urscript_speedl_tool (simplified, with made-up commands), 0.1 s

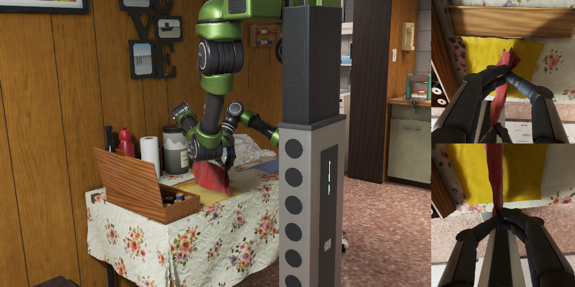R 26 504 1778, 0 100 0, 73 0 69, 0, tips 0 -9 144, 12 3 146, -12 3 146. L -99 504 1910, 0 100 0, 73 0 69, 0, tips 0 12 144, 12 0 145, -12 -1 145. Base. Camera 647, -1 22 98, 100 3 0

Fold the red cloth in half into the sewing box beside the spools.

right: speedl(in_tool([0.000, 0.000, 0.000, 0.00, 0.00, 0.00]), a=5)
right: rq_move(255)
right: set_thumb([0.000, 0.000, 0.000])
right: set_index([0.000, 0.000, 0.000])
right: set_middle([0.000, 0.000, 0.000])
left: speedl(in_tool([0.000, 0.000, 0.000, 0.00, 0.00, 0.00]), a=5)
left: rq_move(254)
left: set_thumb([0.000, 0.000, 0.000])
left: set_index([0.000, 0.000, 0.000])
left: set_middle([0.000, 0.000, 0.000])
set_base([0.006, 0.118, 0.00])
